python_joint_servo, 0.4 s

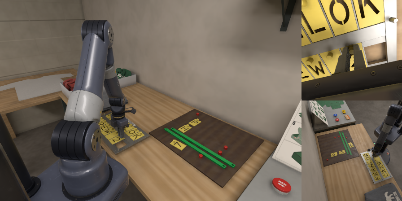R joints -19 48 106 0 26 43, 409 120 30, 0 0 -100, -40 -91 0, 11. Torso joints 549. Base. Camera -200 -370 625, 80 40 -45, 44 -90 -1
arm.servo_j([-0.329, 0.841, 1.856, 0.001, 0.447, 0.743])
arm.gripper.move(0.011)
torso.move(0.549)
base.move(0.000, 0.000, 0.000)

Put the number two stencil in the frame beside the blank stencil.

arm.servo_j([-0.332, 0.841, 1.857, -0.008, 0.444, 0.754])
arm.gripper.move(0.026)
